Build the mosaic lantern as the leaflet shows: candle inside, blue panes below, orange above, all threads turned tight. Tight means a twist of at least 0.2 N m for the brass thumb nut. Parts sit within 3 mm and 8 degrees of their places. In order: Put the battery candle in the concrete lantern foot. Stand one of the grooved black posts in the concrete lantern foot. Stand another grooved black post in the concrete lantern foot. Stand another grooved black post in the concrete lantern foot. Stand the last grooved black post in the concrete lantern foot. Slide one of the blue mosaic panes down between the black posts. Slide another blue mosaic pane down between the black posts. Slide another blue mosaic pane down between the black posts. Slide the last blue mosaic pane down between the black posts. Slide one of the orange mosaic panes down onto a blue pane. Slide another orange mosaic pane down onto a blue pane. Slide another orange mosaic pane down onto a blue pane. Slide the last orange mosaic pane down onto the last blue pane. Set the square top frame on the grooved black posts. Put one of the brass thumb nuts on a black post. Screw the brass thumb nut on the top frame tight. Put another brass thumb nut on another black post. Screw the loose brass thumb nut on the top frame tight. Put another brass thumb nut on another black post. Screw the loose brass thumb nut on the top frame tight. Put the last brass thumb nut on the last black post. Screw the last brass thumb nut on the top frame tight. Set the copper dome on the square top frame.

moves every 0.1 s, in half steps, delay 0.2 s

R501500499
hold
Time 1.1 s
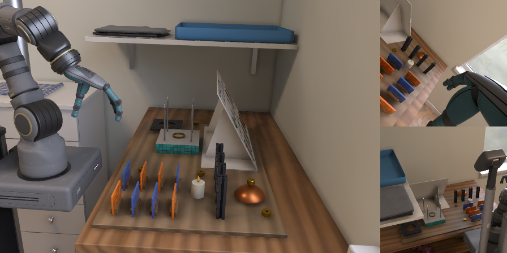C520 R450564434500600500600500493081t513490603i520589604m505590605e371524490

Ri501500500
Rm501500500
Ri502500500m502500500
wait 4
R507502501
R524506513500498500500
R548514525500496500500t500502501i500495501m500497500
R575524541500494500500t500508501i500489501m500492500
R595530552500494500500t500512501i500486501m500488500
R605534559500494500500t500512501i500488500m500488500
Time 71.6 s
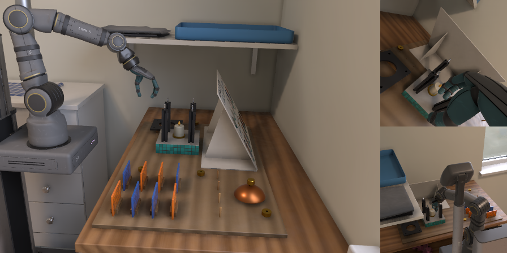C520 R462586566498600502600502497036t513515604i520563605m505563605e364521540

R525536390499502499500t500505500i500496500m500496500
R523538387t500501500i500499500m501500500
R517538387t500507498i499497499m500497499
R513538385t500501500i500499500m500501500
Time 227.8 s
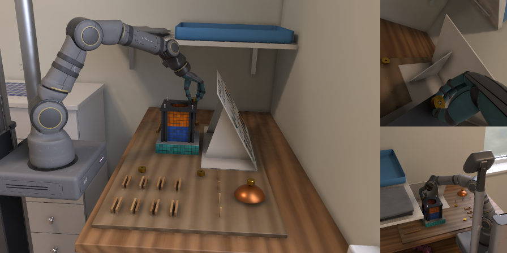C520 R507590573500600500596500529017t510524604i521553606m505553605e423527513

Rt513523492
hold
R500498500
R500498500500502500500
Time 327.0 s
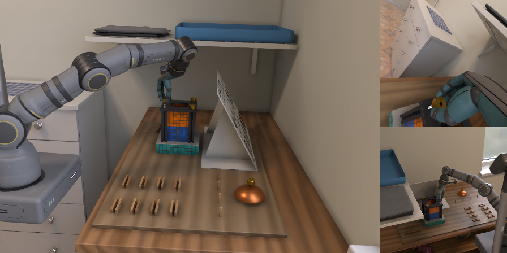C520 R481585549500600500445500583018t513523604i520553606m506554606e434550486

R497510497
R497514497
R500512497
hold
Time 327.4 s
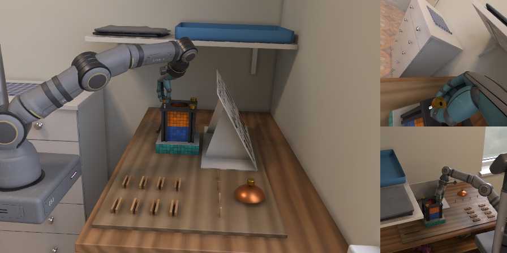C520 R481586549500600500445500583018t513523604i520552606m505554605e434550485

hold
R499500499t499511497m500495498
hold
hold
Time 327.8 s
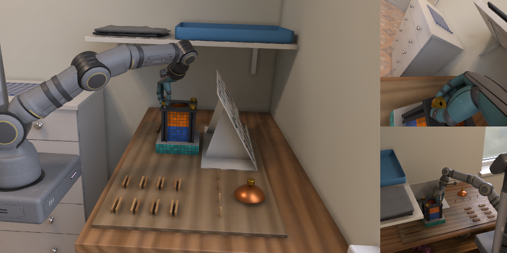C520 R481587549500600500445500583018t513523604i520552606m505554605e434550484

R500504497
R500512497
hold
R499504499500504500500
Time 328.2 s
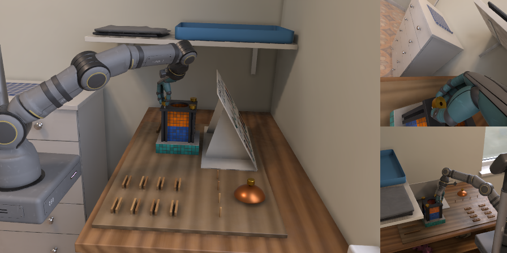C520 R480588549500600500445500583018t512523604i520552606m505554605e434549484

R500500500500526500500
R500498500500552500500
R500498500500584500500
R500500500500606500500
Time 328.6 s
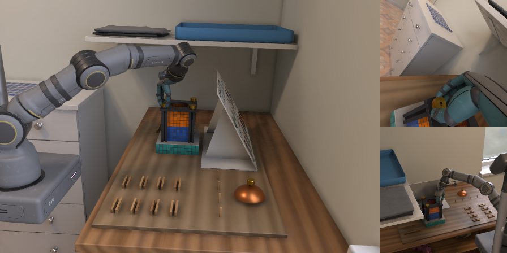C520 R480589549500600500449500586018t512522604i520552605m505554605e433547483

R501500499500618500500t502511497
R501500499500620500500
R503500497499618499500
R501500496499616499500
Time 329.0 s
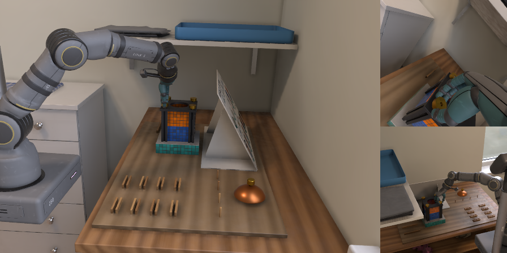C520 R480589549499600499508501600018t511523604i520552605m505554605e420532476

R500500497500614497500
R500500497501612499500
R501500499499612499500
R503500497499616499500
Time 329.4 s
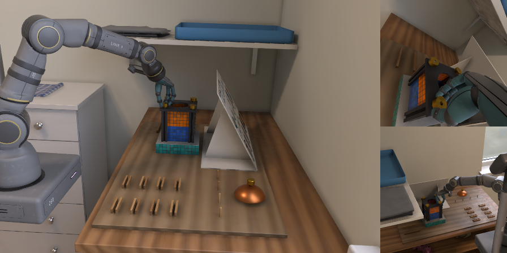C520 R480589549499600499575501567018t512524604i520553606m505555605e405525480

R503500497497620497500
R501500496497622497500
R501500496496624499500
R501500496497622500500
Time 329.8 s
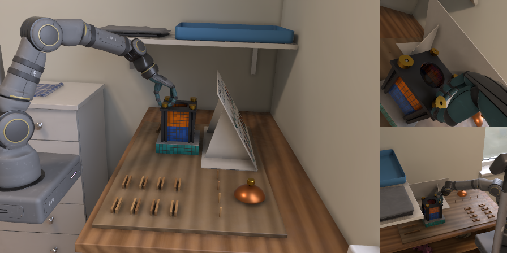C520 R481589549499600501600501499018t512524604i520553606m505555605e402527490

R500500497499610499500
R499500496499590499500t501509498m500495498
R497500497500556500500t500504499i500498499m500498499
R496500496t501500500i500501500m500501500
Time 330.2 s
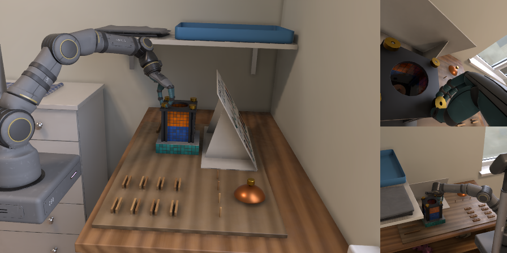C520 R481589549500600500571500430018t513523604i520552606m505554605e409540506

R496500496500484500500t500499500
R497498497500454500500t500498500i500502500m500502500
R499498499500422500500t499498500i500502500m500502500
R499498499501398501500t500496500i500504500m500504500
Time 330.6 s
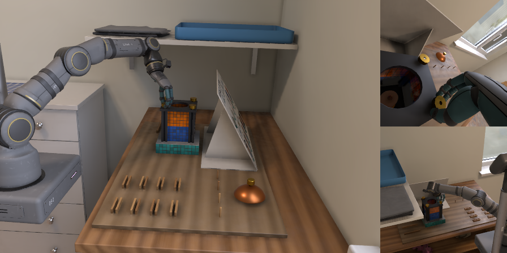C520 R481589549500600500554500416021t514522604i520554606m505556605e413547510

R500498497501384501500t500495500i499507500m500505500
R500498497500380500500t500497500
R499498499500380500500
R499498499501380501500i500501499
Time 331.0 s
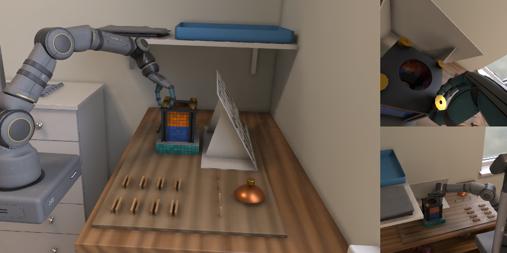C520 R481590549499600500592501460029t513518604i520558606m505559605e404532498

R500498497501384501500
R503498497503388500500
R503498497503390500500
R504496499503388500500
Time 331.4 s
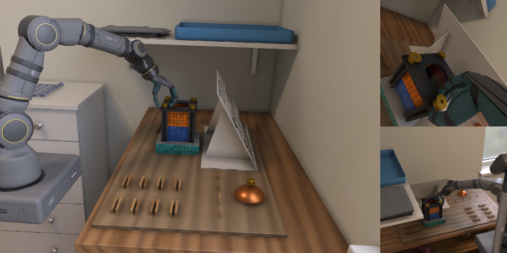C520 R480590549499600499593501536033t513516604i520562605m505562605e402525485

R503496500503386503500
R503496500503382503500
R503496500503380503500
R501498499503380503500
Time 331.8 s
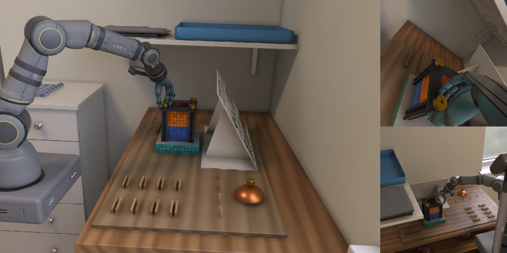C520 R480590549500600498547502588033t513516604i520562605m505562605e410527478

R501498499503388503500t500505500i500497500m500495500
R501500496503406503500
R501500496501434501500i500497500
R500500497500464500500t499503500i500497500m500495500
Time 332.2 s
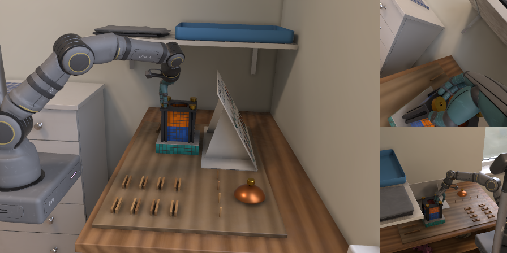C520 R481589549500600499473501596031t513517604i520561605m505561605e428540478

R499500499500484500500t499503500i500497500
Ri500497500m500495500
Rt500498500i500497500m500501500
Ri500497501
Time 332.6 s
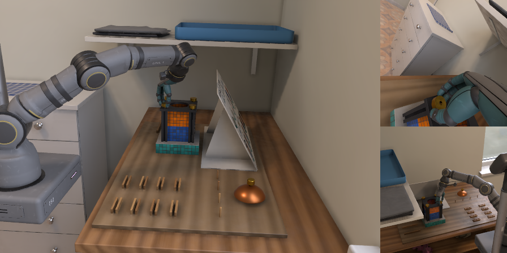C520 R481589549500600500445500583022t513521604i520557605m505555605e434549484

Ri500497501
R500498497i500496500
R500498497500512500500t500501500i500498500m500499500
R500498497500536500500t500505499i500497499m500497499
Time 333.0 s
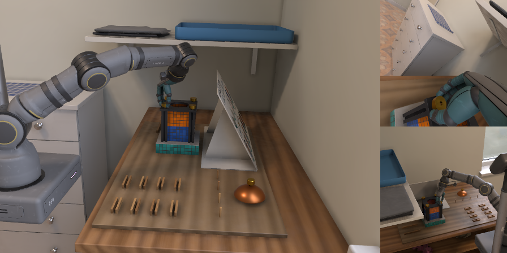C520 R481590549500600500444500583023t513520604i520554606m505556605e434550484

R500498497500566500500t501509498i499496498m500496498
R500498497500594500500t500506499i499497499m500497499
R500498497500612500500t501506499i499497499
R501498496500620500500t501506499
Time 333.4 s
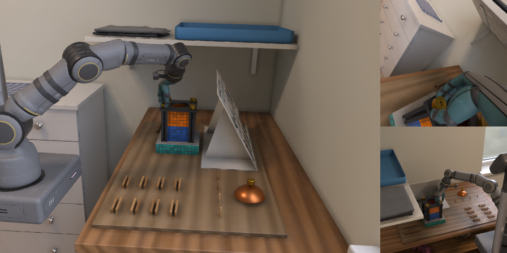C520 R480590549500600499469500595020t512522604i520553605m506555605e430543480

R501498496499620499500t501507499i500496499m500496499
R501498496499618499500t502507498i499495498m499495498
R500498497500616497500t501508498i499494498m499494498
R500498497500612497500
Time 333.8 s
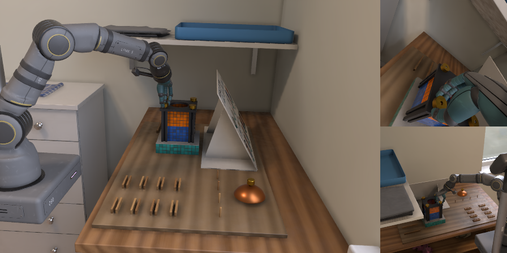C520 R481590549499600499544501590019t512523604i520553605m506556605e414528476

R500498497500612497500i499493498
R500498497499614499500
R500498497499618499500
R500498497497622497500
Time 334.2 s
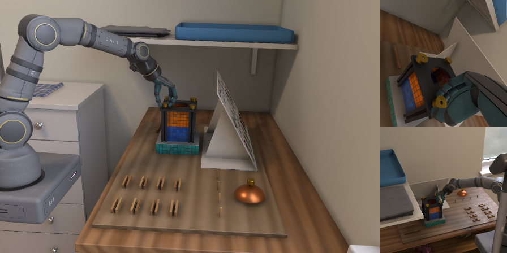C520 R481590549499600500593501538019t513524604i520554605m505556605e402525483

R500498497497622497500
R500496497496622499500
R499496496497618500500
R497498497499602499500t500507498i499495498m500495498
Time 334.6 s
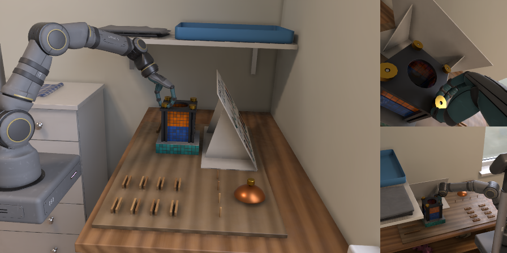C520 R481590549500600501593501462019t513523604i520553605m505555605e403530496

R497498497499578499500t500505499i499496499m500497499
R497498497500542500500t500502500i500499500m500499500
R497498497499508501500t500499500i500501500m500501500
R497498497500472500500t500499500i500501500m500501500
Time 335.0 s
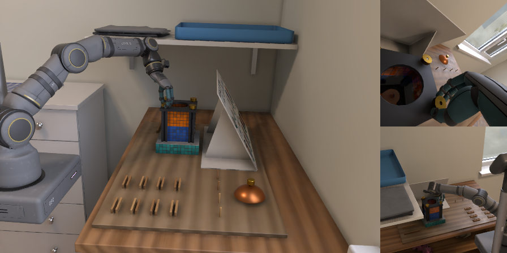C520 R481590549500600500554500416019t513522604i520553605m505555605e412545509

R499498499500442500500t500498500i500502500m500502500
R499498499500412500500t500498500i500502500m500503500
R499498499500392500500t500495500i500507500m500505500
R499500499501380501500
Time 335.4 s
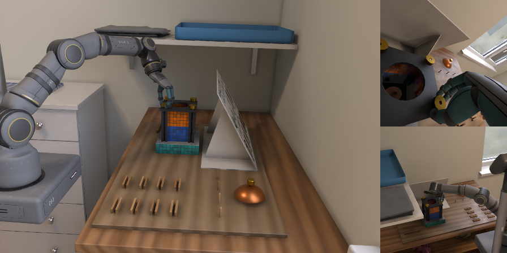C520 R481590549500600500570500429023t513520604i521556605m505557605e410542508

R500498497501378501500t500498500m500503500
R500500497501380501500
R500498497503382500500
R501498499503386500500
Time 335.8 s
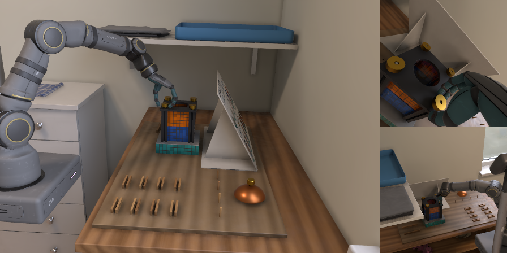C520 R480590549499600499600501497032t513517604i521562605m505561605e402528493

R503498497503390500500
R504498499501392501500
R504498499503388500500
R504496499504384501500
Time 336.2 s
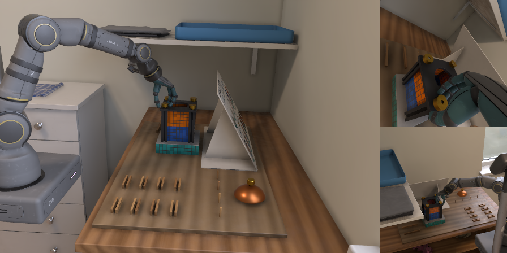C520 R480590549500600499576501565032t513517604i521562605m505561605e403525482

R503496500504380501500
R501496499503378503500
R501498499503378503500t500501500i499498500m500499500
R503500497501392504500t500505500i499495500m500495500
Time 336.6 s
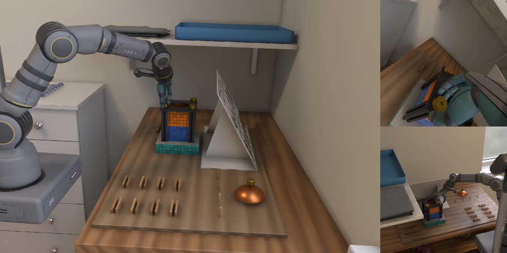C520 R480590549501600499512501599032t513517604i521562605m505561605e416530476

R501502496500412503500i500495500
R501502496501444501500i500495500m500495500
R500500497500470500500t499504500i500495500m500495500
Ri500495500m500495500
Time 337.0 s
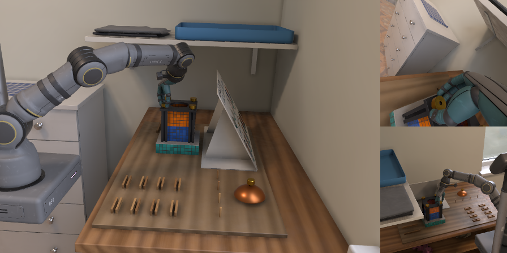C520 R481590549500600500449500586024t513521604i520558605m505557605e432546482

R499498499t500499500i500494500m500499500
Rt500503499i500498499m500498499
Rt500507498i499498499m500497498
Rt501511498i499497499m500495498
Rt501509498i499497499
